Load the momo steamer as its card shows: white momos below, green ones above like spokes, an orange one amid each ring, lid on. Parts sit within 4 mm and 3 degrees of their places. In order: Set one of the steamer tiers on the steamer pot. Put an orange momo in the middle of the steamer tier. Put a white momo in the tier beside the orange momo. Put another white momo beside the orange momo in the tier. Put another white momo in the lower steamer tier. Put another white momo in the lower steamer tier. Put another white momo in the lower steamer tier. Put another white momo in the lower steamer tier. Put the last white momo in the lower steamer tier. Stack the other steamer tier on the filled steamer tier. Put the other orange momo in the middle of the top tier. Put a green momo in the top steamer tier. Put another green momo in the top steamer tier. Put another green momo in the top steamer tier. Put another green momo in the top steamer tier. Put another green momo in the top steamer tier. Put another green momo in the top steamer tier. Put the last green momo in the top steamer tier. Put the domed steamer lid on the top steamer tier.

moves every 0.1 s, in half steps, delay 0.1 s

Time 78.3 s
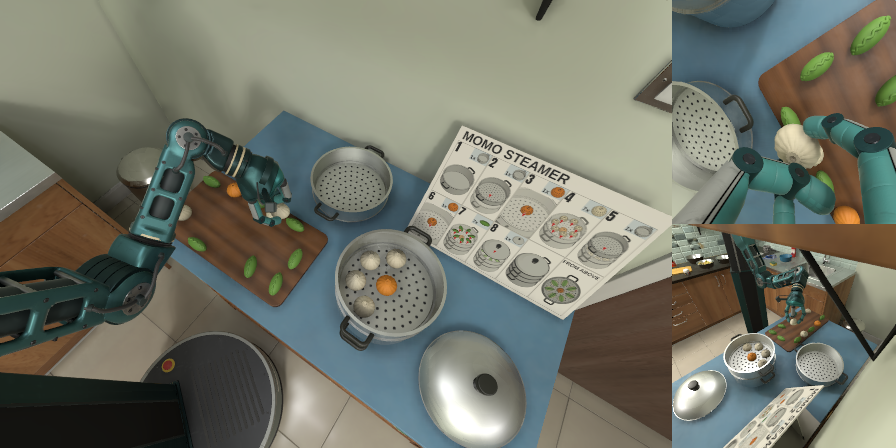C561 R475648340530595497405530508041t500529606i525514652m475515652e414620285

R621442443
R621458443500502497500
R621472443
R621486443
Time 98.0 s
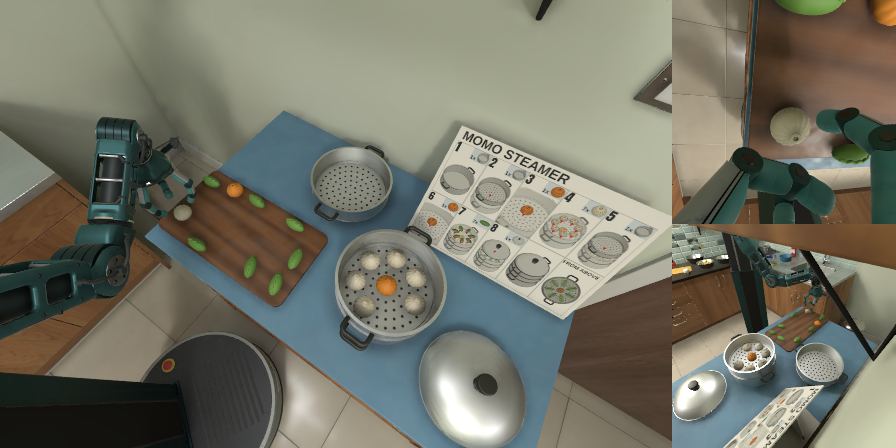C561 R394674362514597480557476421057t500529606i535520652m464521653e398625294

R500532500
R500516500
hold
hold
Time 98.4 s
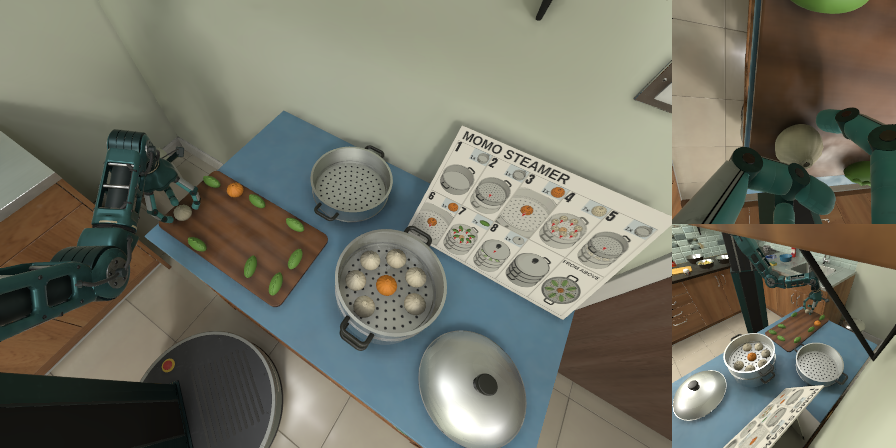C561 R394681362514597480557475421057t500529606i535520652m464521653e398625294

Ri492495500m509495500
hold
hold
Ri496498500
Ri495497500m504498499
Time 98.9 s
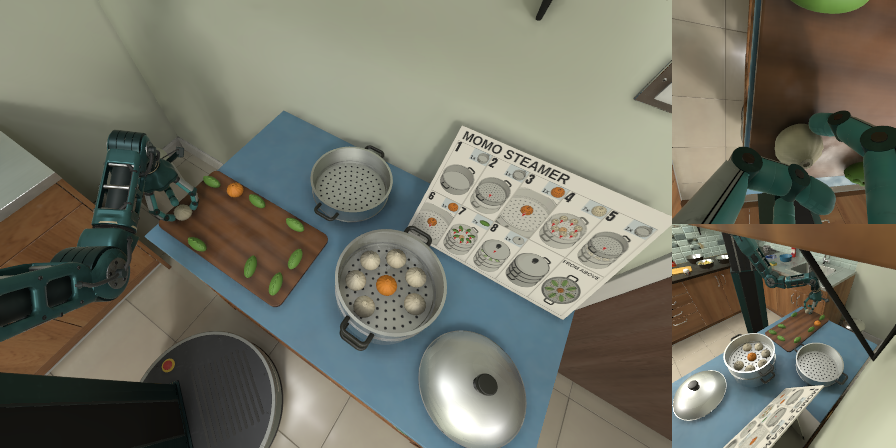C561 R395681362514597481557476421048t500529606i529517653m471517653e398625294

Ri493496499m506497498
Ri491495498m508496498
Ri491495497m509495497
Ri491495497m510494497
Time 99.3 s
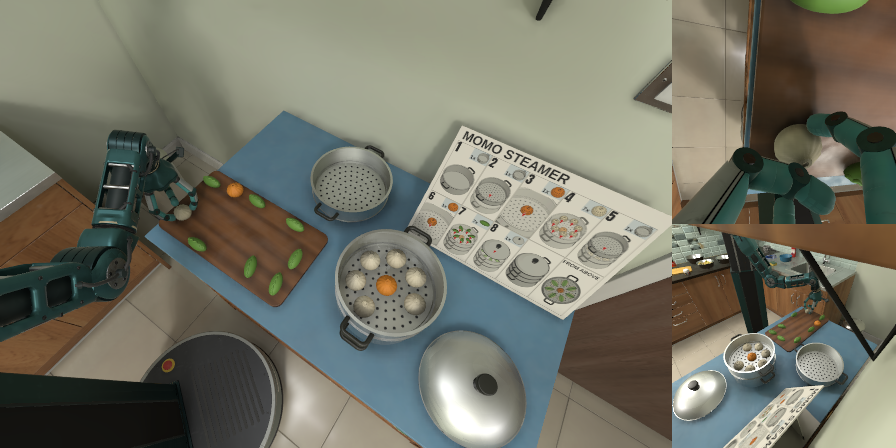C561 R395681362514597481557476421046t500529606i528516653m472516653e398625294

Ri491495496m510494497
hold
hold
R500480500
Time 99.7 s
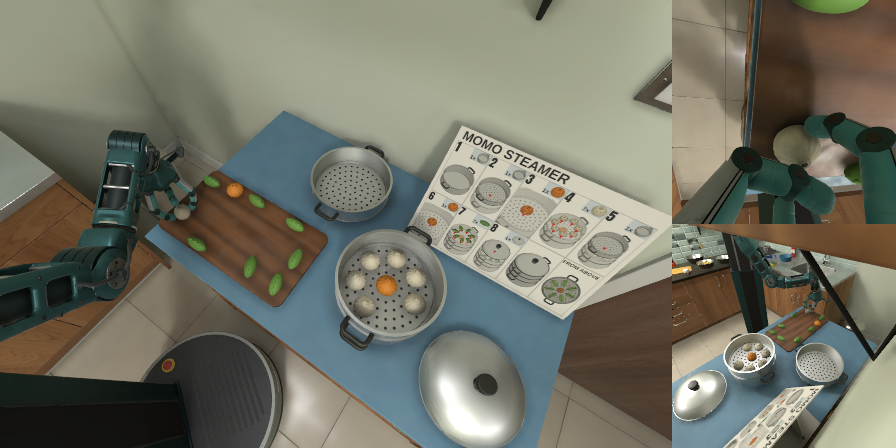C561 R394681362514597480557476421043t500529606i526515652m473515652e398625294

R500460500
R500442500
R500438500
R500456500
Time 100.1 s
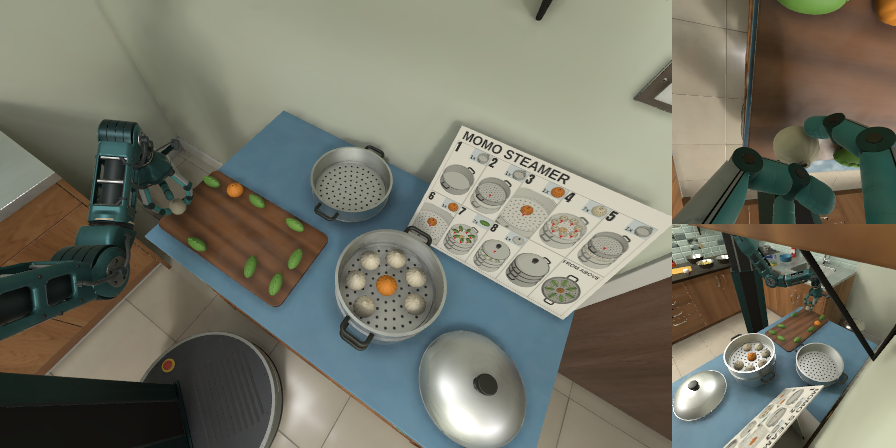C561 R394672362514597481557476421042t500529606i525515652m474515652e398625294

hold
hold
hold
R514496493502502501500
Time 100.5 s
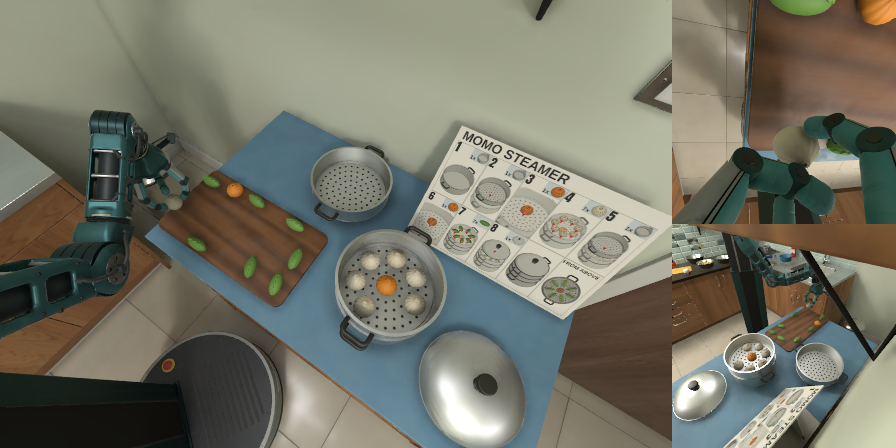C561 R394668362514597481557476421041t500529606i525514651m475515652e398624295

R528488485503504500500
R554480470506508500500
R577472455511510499500
R601464441514512499500
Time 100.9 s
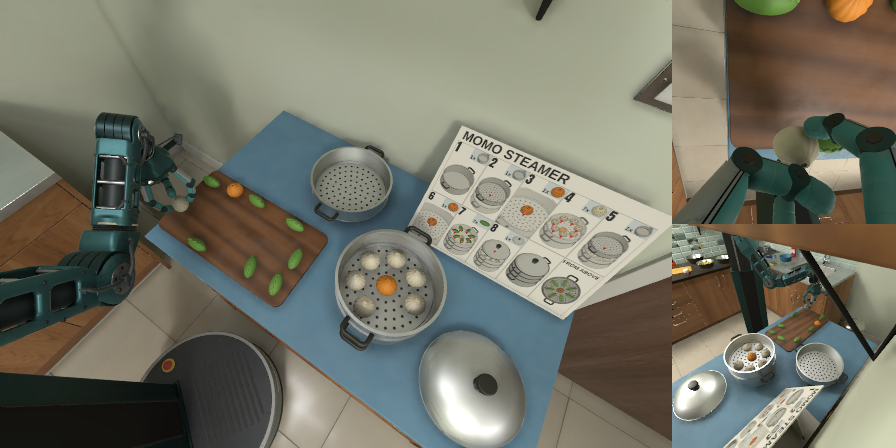C561 R402665358514598483554479418041t500529606i525514651m475514652e401626292

R612460435514514496500
R618458432514514493500
R618458432513514490500
R618458434513514487500
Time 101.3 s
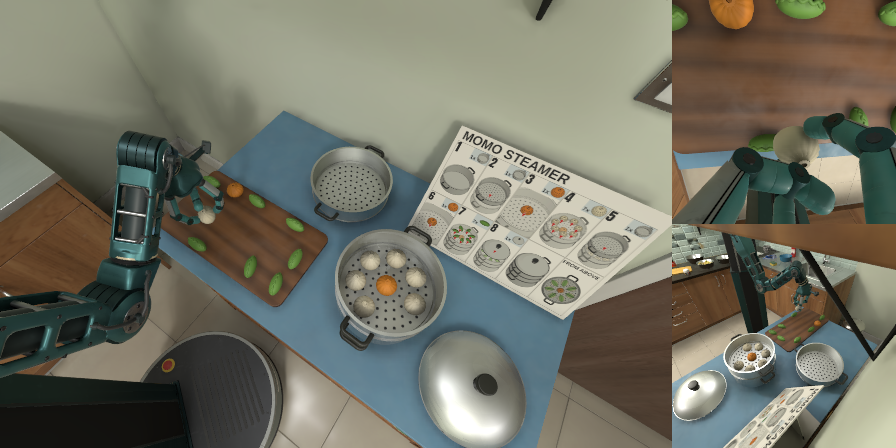C561 R426657344515599493545487412041t500529606i525514651m475514652e408631280

R618458434512516486500
R616460433510516485500
R618460434507516485500
R619466436503516487500
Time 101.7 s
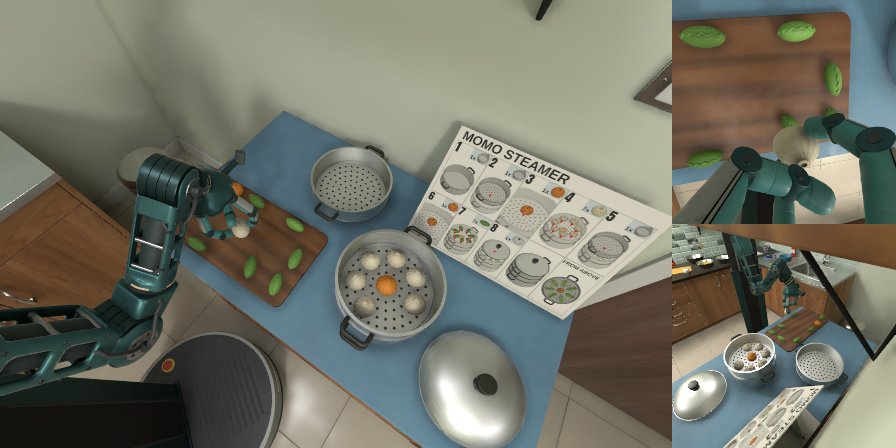C561 R450648331524597500534492406041t500529606i525514651m475514652e414633272

R621474437498516490500
R621484437495516493500
R619492436493516496500
R619496436493516496500
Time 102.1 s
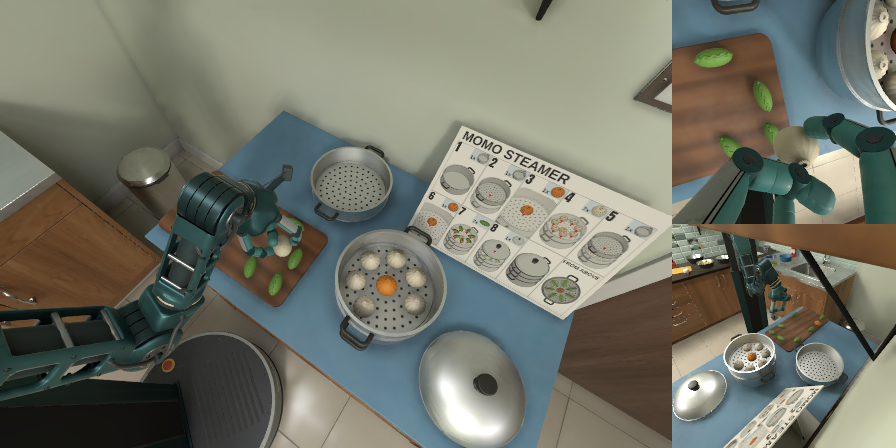C561 R475644317529596497522490403041t500529606i525514651m475514652e424631271

R619498436493516496500
R619500436492516504500
R619500436489514509500
R622500435487514518500
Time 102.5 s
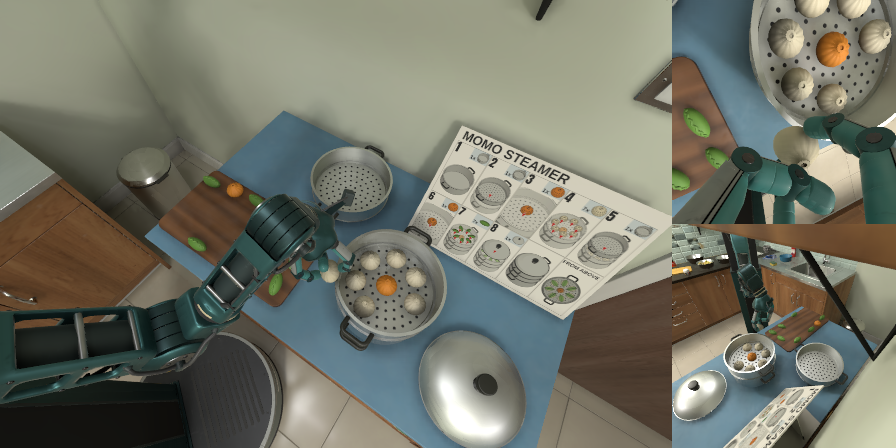C561 R500643304526596488512485402041t500529606i525514651m475514652e437626269

R620502438487514525500
R609508445488514527500
R590520455492510522500
R560538469496506515500
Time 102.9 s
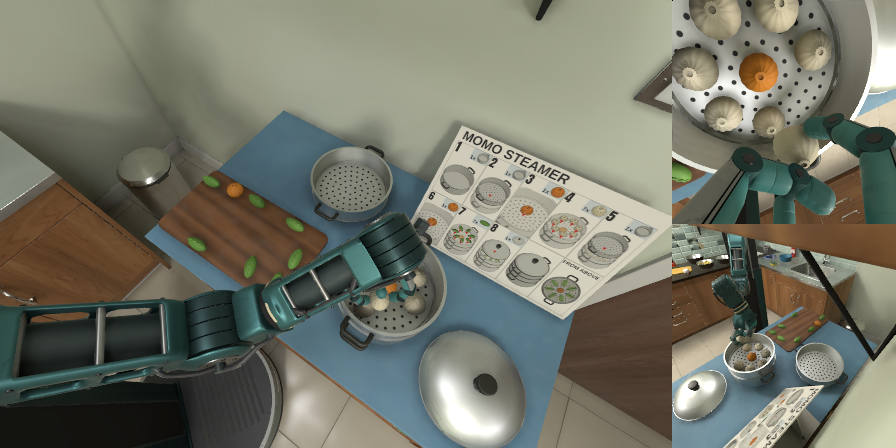C561 R523645291507597478505477403041t500529606i525514651m475514652e459611268

R533554483496504507500
R512560495497502503500
R504558501
R502548501
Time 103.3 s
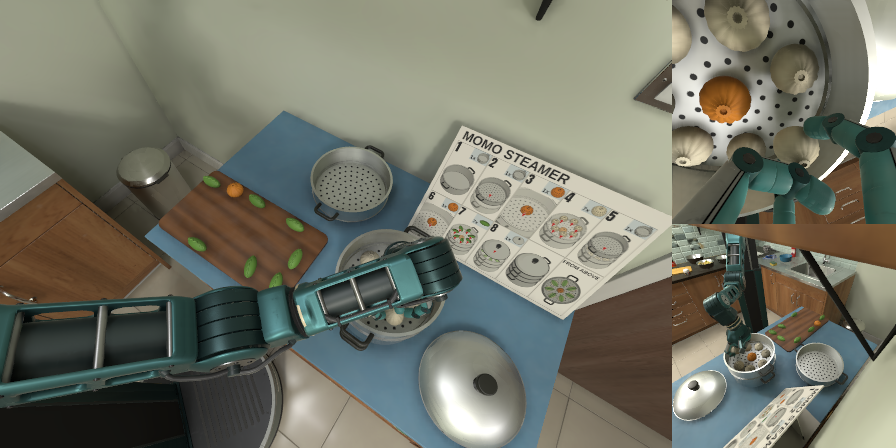C561 R529656287500597475505475403041t500529606i525514651m475514652e467602267

R499538502
R499526502
R499516502
R500506500501500498500
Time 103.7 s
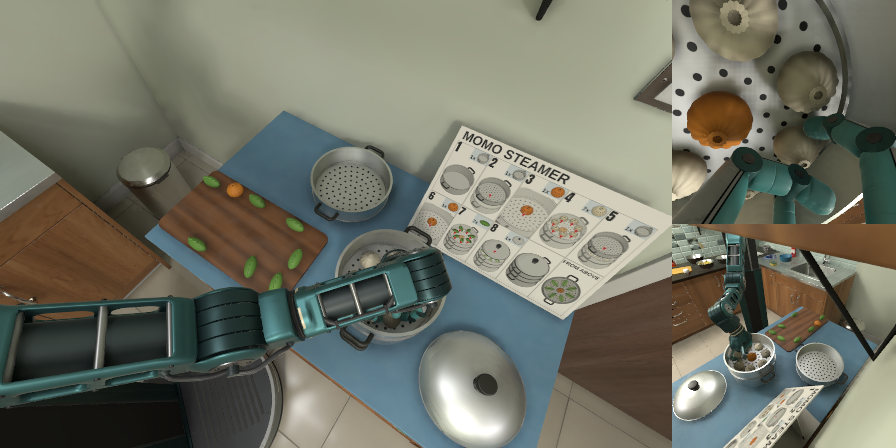C561 R529663287501597475504475403041t500529606i525514651m475514652e466603267

hold
R500500500
hold
Ri511506500m489506500
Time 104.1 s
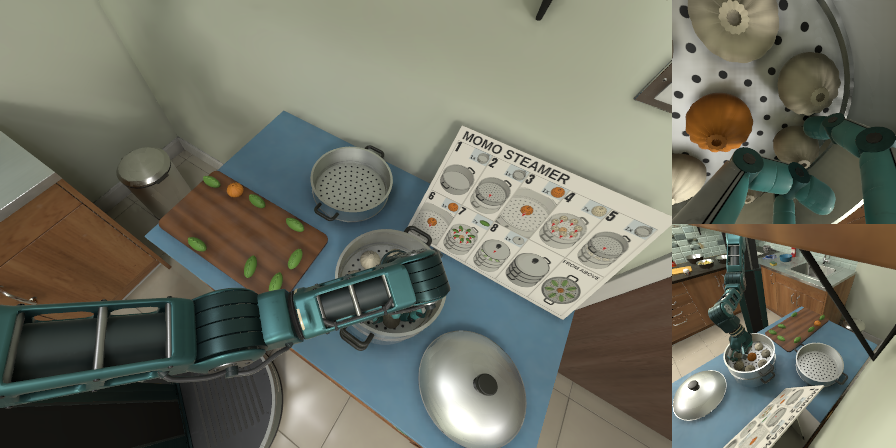C561 R529664287501597476504476403041t500529606i525514651m475514652e466603267

Ri512507499m488507499
hold
Ri508505500m492505500
Ri502501501m498501500
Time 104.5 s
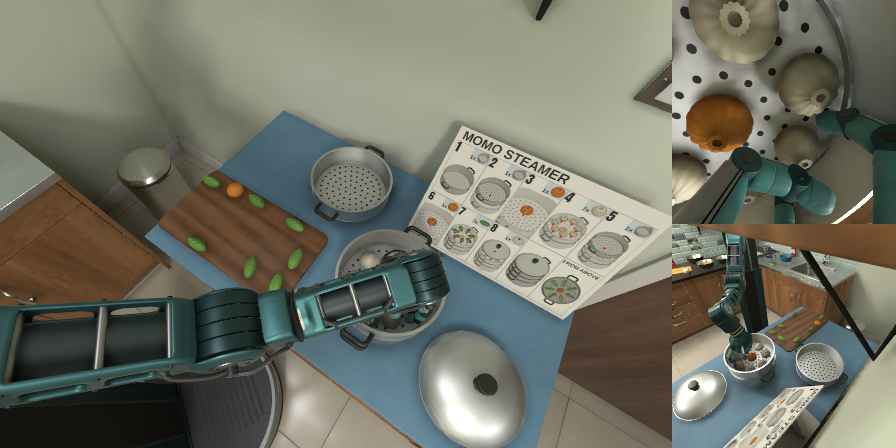C561 R530664288501597476504476403057t500529606i535520651m464521651e466603267

Ri499500502m501499501
hold
hold
hold
hold
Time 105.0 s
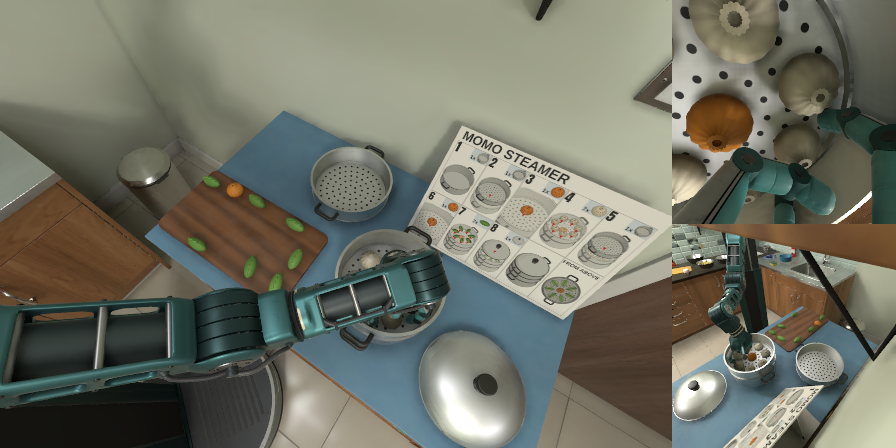C561 R530664288501597476504476403058t500529606i536521653m464521652e466603267

R500478500
R500456500
R500446500
R498450499
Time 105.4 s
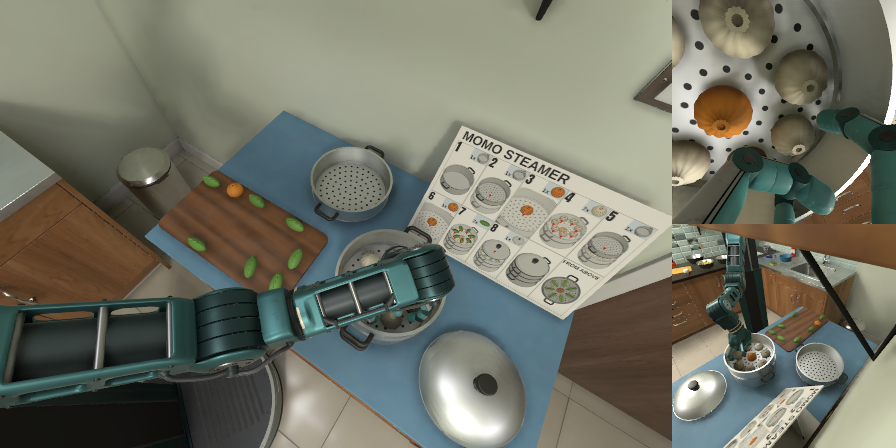C561 R530658288502597476504476403057t500529606i536521653m465520652e466603267

R500468500
R500488500
hold
R500500500
R500498500t500489519i486492500m513492500
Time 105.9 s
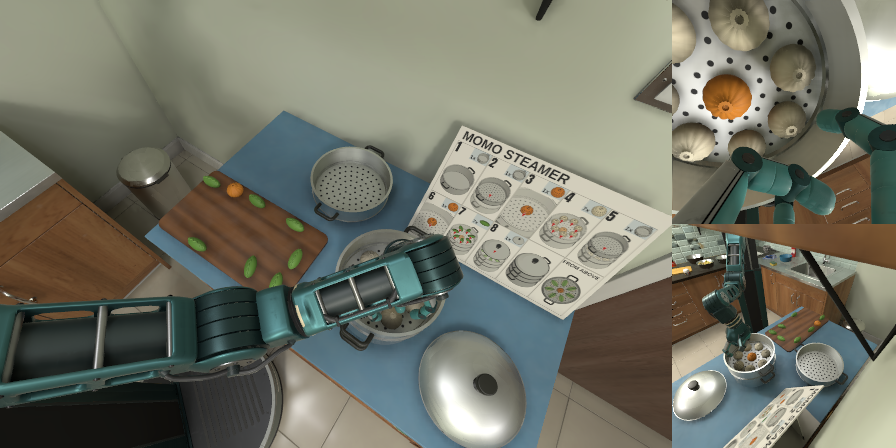C561 R529652287501597476504476403057t500529606i536521653m465520652e467602267

R500490503500498500500t500454543
R500480506503494497500t500455539
R503462518505482491500t500462525
R505448528507470485500t500481508
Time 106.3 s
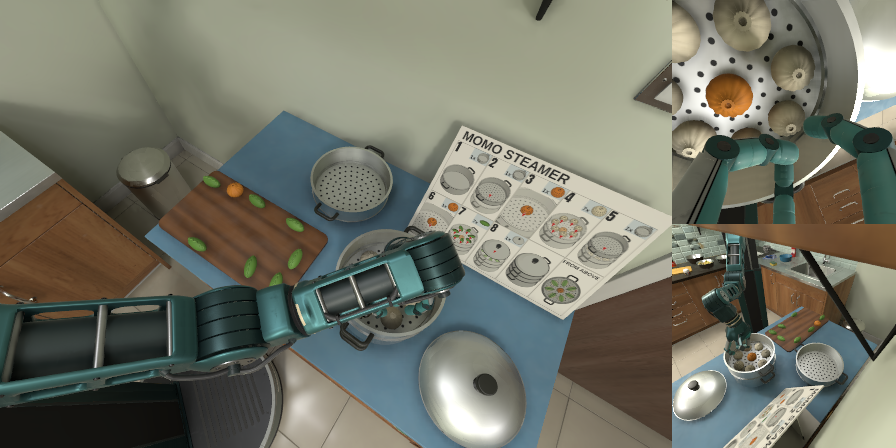C561 R530650288503597477506477403023t500495644i524514653m476514653e467602267

R505448544510456479500
R504462551511446475500
R505482556509440474500t500498500
R506494558509438471500
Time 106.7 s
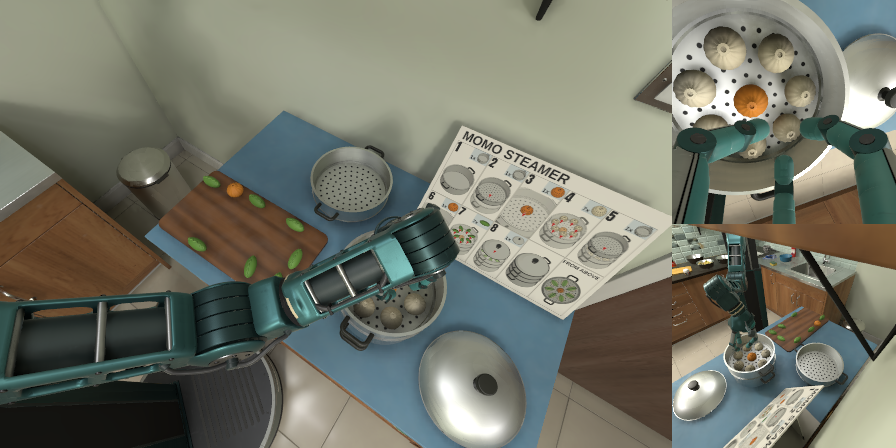C561 R531641296522597487531480407033t500476652i522513652m478513652e465604269

R505502556504436470500
R503502555503436469500
R501502555499438467500
R501502555497438466500
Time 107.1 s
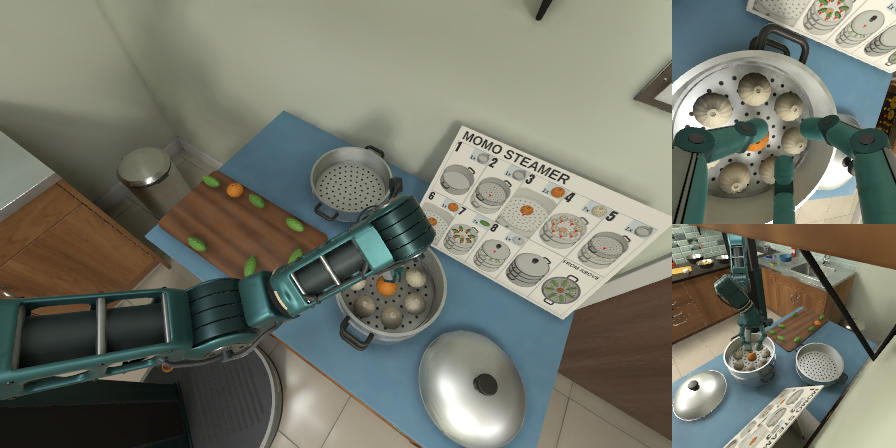C561 R533640309544589506565473429034t500475652i522513652m478513652e461607271

R499502554493438465500
R498502553491440464500
R496500551486440464500
R493500552480440468500
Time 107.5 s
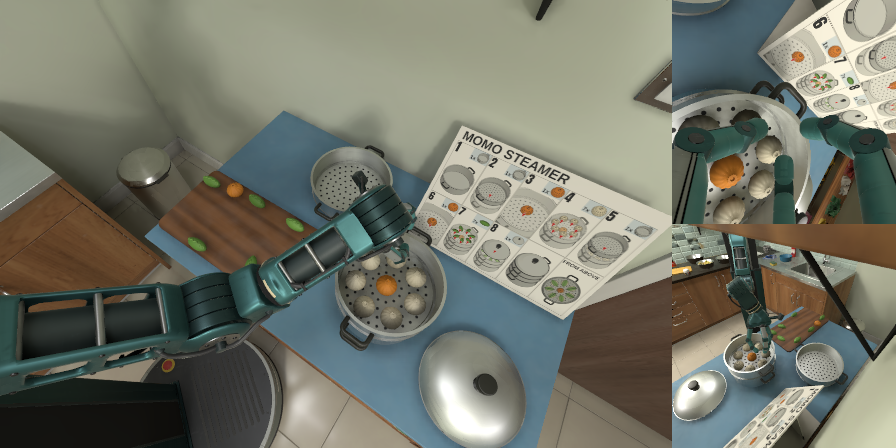C561 R533640321559577525579452463034t500475652i522513652m478513652e457610274

R492500553473442470500
R491500555469444471500
R489500553465446476500
R486498551459446481500
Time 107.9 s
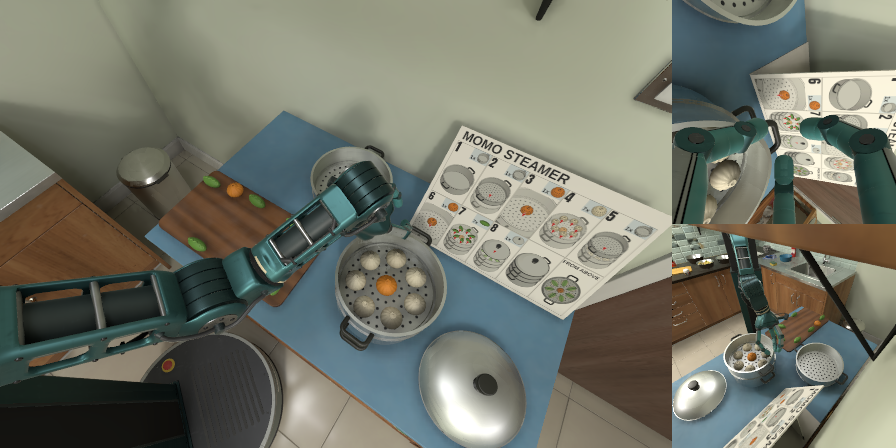C561 R532640332561569538573432507034t500475652i522513652m478513652e455609280

R484498550456446484500
R483498548455448485500
R481498547452450486500
R477498546452450486500
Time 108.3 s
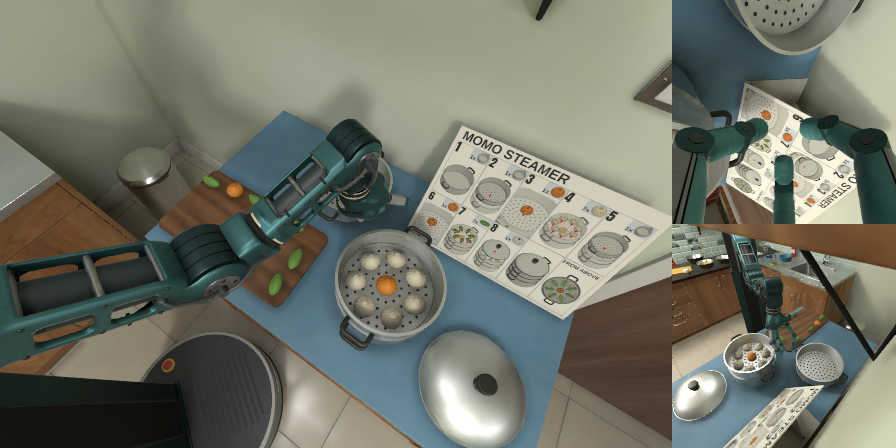C561 R528640342555574539552433553034t500475652i522513652m478513652e455602291

R474498543452450486500
R474498541452452486500
R472498539453452484500
R469498540453450484500
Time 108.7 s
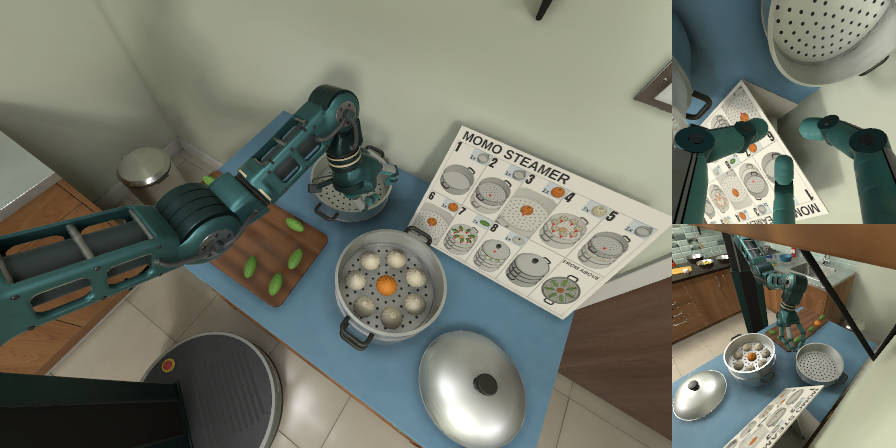C561 R523640351550581531520454587034t500475652i522513652m478513652e452594302

R466500537453450481500
R465498536456450481500
R462502533454448483500
R461500530455448485500
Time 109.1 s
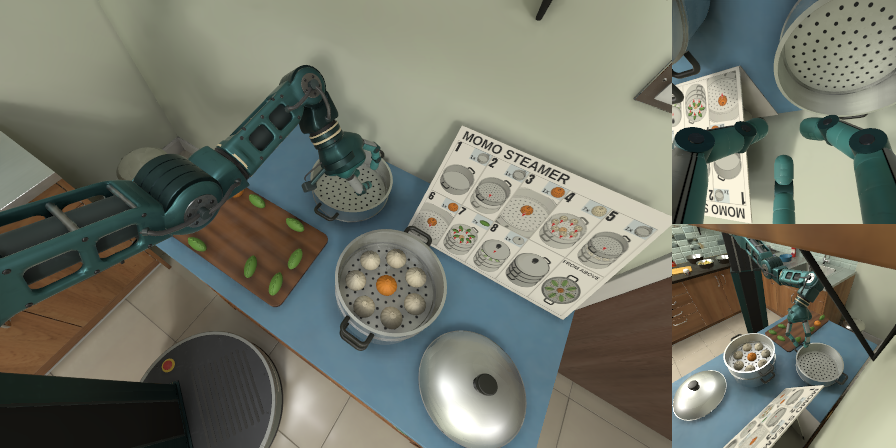C561 R517640359550584522482486597034t500475652i522513652m478513652e445591310

R460500529455448488500
R460500526455448491500
R458500525455446491500
R457502524457444495500
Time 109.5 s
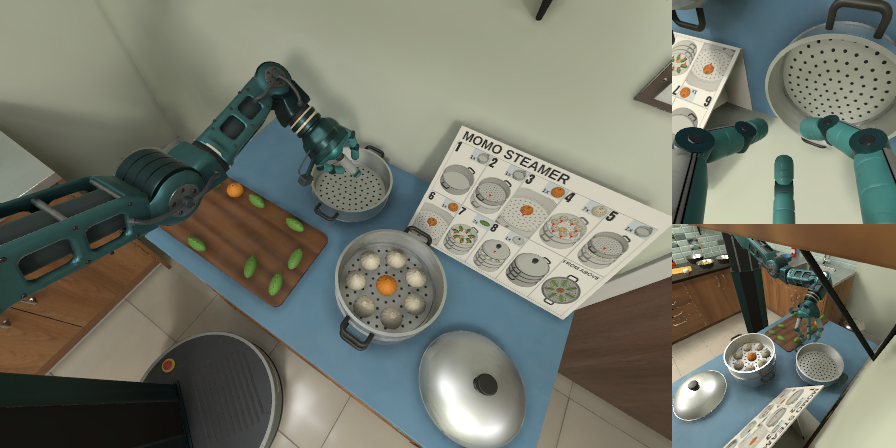C561 R508640365551585513446519582034t500475652i522513652m478513652e437593314

R455504522459444497500
R455508520461442496500
R453526518464440499500
R450544516466438500500
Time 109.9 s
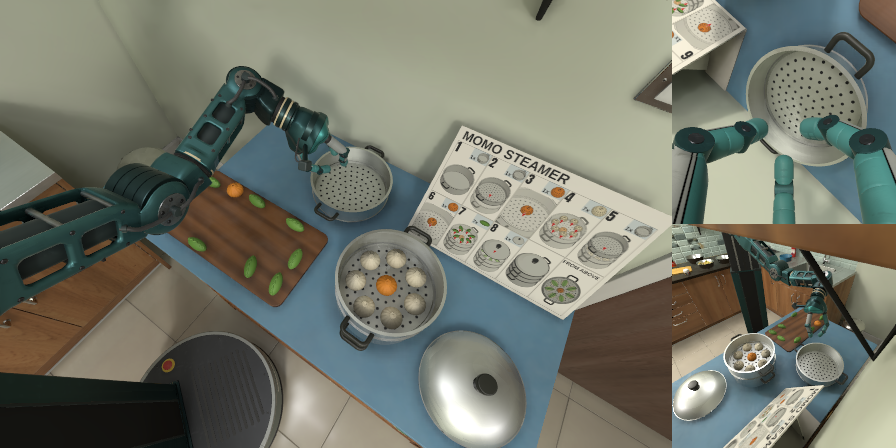C561 R499640369550587508421541545034t500475652i522513652m478513652e429601313

R450566516470438501500
R453580513475442502500
R461582509481452505500
R471572507486464504500
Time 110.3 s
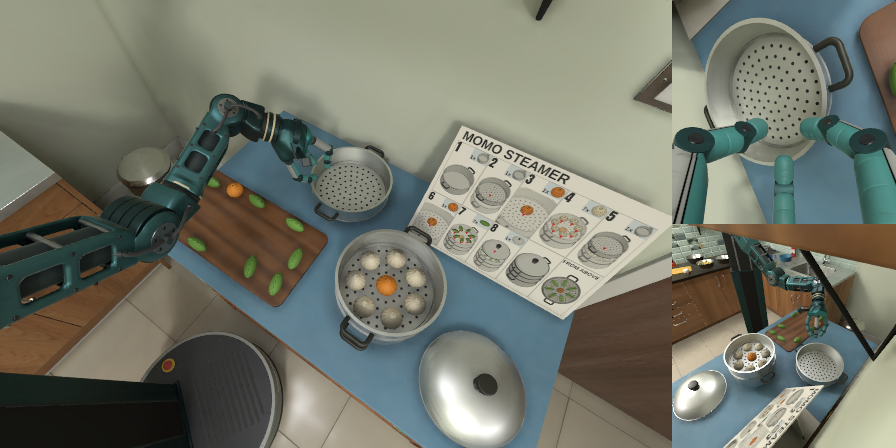C561 R489653373545589508411546497034t500475652i522513652m478513652e422612306

R483552504493480502500
R492534501499492502500
hold
R500504500
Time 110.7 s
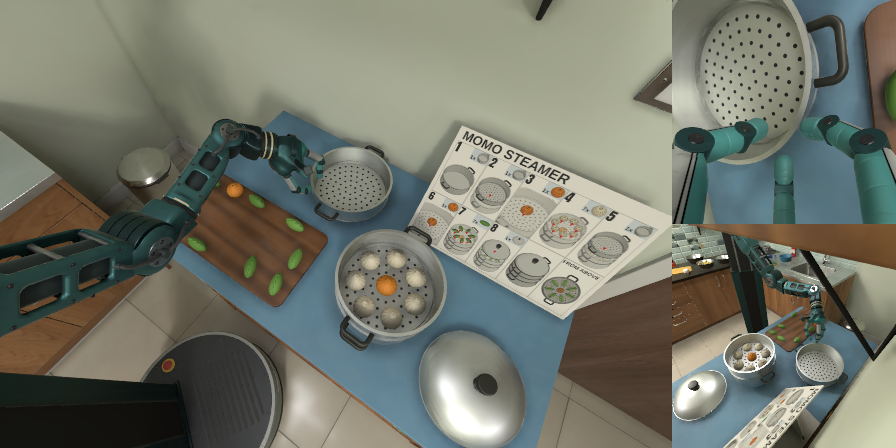C561 R484665374542590510412543479034t500475652i522513652m478513652e421615303

hold
hold
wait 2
R500514500
R501530498
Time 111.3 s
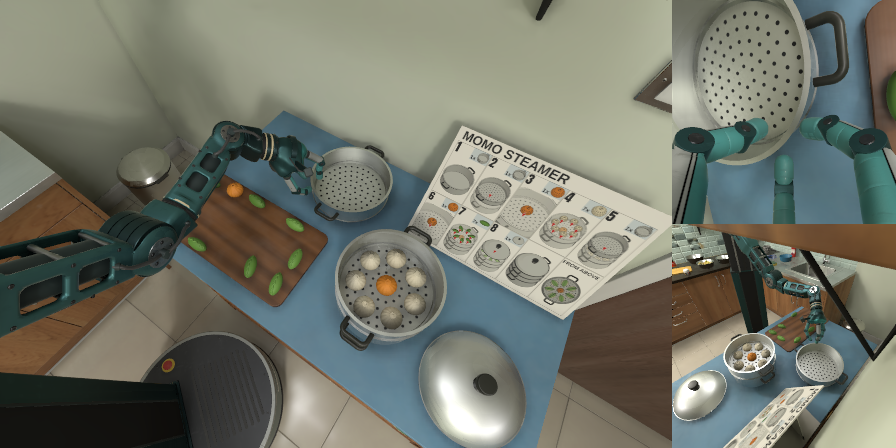C561 R484665374542590510412543479034t500475652i522513652m478513652e421615303

R501546498
R500550500
R500542500
R500530500500498500500
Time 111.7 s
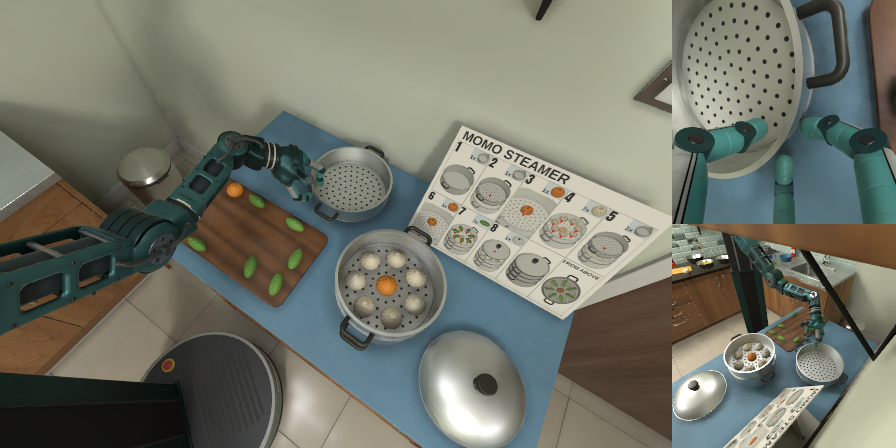C561 R484673374542590510412543479034t500475652i522513652m478513652e421614304

R500514500
hold
hold
Rt500502500i498499500m502499500
Rt500504500i496497500m504498500
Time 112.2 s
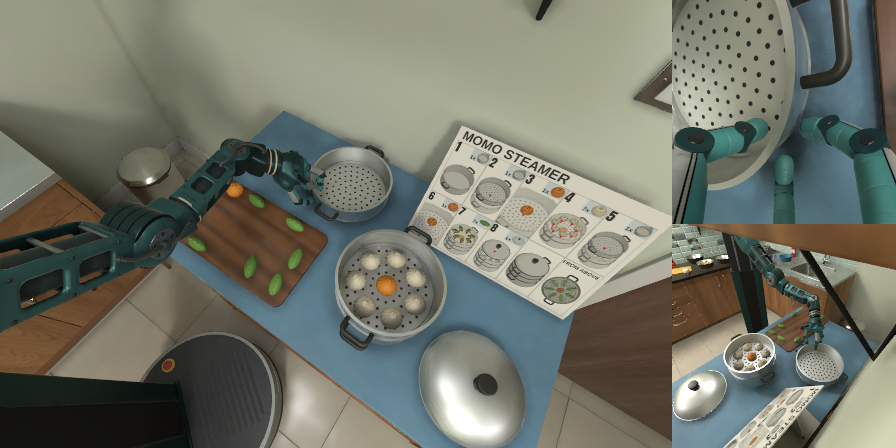C561 R484677374542590511412543478034t500475652i522513652m478513652e422613305

hold
Rt500504500i496497500m504498500
Rt500504500i495497500m504498500
Rt500504500m504498500
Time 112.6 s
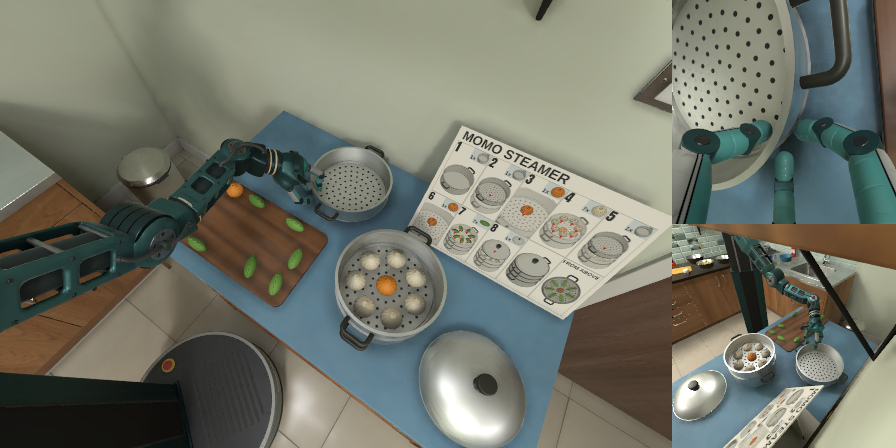C561 R484677374542590511412543478024t500480652i517510653m482510652e422613305

Rt500504500i495497500m504498500
Rt500504500i495497500m504497500
Rt500504500i495497500m504497500
Rt500504501i495497500m505497500
